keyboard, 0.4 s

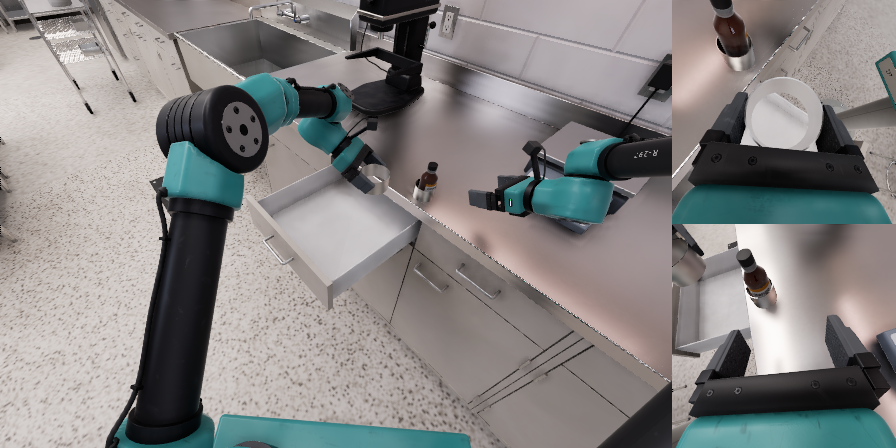R 373 475 546, -45 50 74, 86 0 52, 94. L 97 486 614, 75 57 -33, -41 0 -91, 80. Camera 762, 0 74 68, 100 0 0

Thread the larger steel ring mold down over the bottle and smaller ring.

L> d72 r52 w12 q4 x10
